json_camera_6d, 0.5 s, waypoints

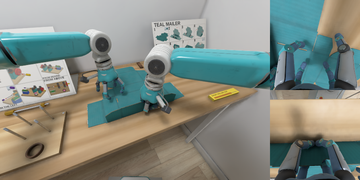R 56 71 410, -4 69 72, -91 -33 27, 3, tips 0 -11 121, 11 0 121, 0 6 125, -6 0 125. L -108 2 457, 6 73 68, -99 -5 15, 103, tips 0 72 123, 43 0 123, 0 -44 123, -42 0 123. Base. Head 1 43. Camera 1169, 0 -73 -69
{"right": {"position": [0.056, 0.071, 0.410], "rotation": [-0.423, 0.641, -0.640, -0.905, -0.328, 0.270], "gripper": 0.003, "thumb": [0.000, -0.011, 0.121], "index": [0.011, 0.000, 0.121], "middle": [0.000, 0.006, 0.125], "ring": [-0.006, 0.000, 0.125]}, "left": {"position": [-0.108, 0.002, 0.457], "rotation": [-0.142, 0.681, -0.719, -0.988, -0.052, 0.146], "gripper": 0.103, "thumb": [0.000, 0.072, 0.123], "index": [0.043, 0.000, 0.123], "middle": [0.000, -0.044, 0.123], "ring": [-0.042, 0.000, 0.123]}, "base": [0.000, 0.000, 0.000], "head": [0.014, 0.755]}

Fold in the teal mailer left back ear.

{"right": {"position": [0.053, 0.083, 0.397], "rotation": [-0.491, 0.616, -0.616, -0.870, -0.374, 0.320], "gripper": 0.000, "thumb": [0.000, -0.008, 0.120], "index": [0.006, 0.002, 0.119], "middle": [0.000, -0.010, 0.116], "ring": [0.011, 0.000, 0.116]}, "left": {"position": [-0.128, -0.001, 0.455], "rotation": [0.168, 0.676, -0.717, -0.976, 0.218, -0.023], "gripper": 0.074, "thumb": [0.000, 0.048, 0.123], "index": [0.036, 0.000, 0.123], "middle": [0.000, -0.037, 0.123], "ring": [-0.036, 0.000, 0.123]}, "base": [0.000, 0.000, 0.000], "head": [0.012, 0.754]}
